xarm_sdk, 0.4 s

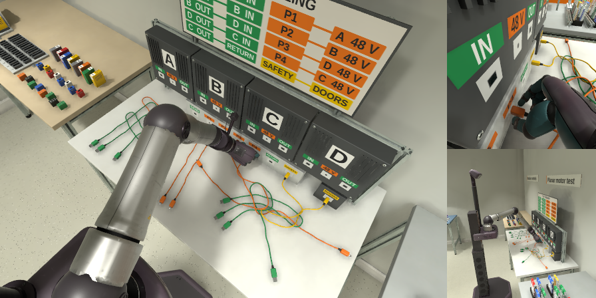R 721 52 853, 57 0 -82, 0 -100 -1, 12, tips 14 28 124, 15 65 125, 7 45 64, -10 42 57, -22 41 51. Base. Camera 155 -194 1760, 46 32 -83, 60 -80 3
arm.set_servo_cartesian([720.6, 52.3, 853.1, -179.6, -34.4, -0.3])
arm.set_gripper_position(105)
arm.move_thumb(13.7, 28.1, 123.6)
arm.move_index(15.4, 64.6, 125.0)
arm.move_middle(6.8, 45.2, 64.1)
arm.move_ring(-10.0, 42.4, 56.6)
arm.move_little(-22.0, 40.9, 51.4)
base.move(0.0, 0.0, 0.0)

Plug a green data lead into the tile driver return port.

arm.set_servo_cartesian([670.2, 58.8, 883.4, -179.6, -34.5, 0.2])
arm.set_gripper_position(149)
arm.move_thumb(15.4, 24.8, 124.5)
arm.move_index(15.0, 68.9, 125.1)
arm.move_middle(5.8, 43.8, 72.4)
arm.move_ring(-10.0, 40.6, 64.7)
arm.move_little(-21.1, 39.7, 57.1)
base.move(-0.2, 0.0, 0.0)
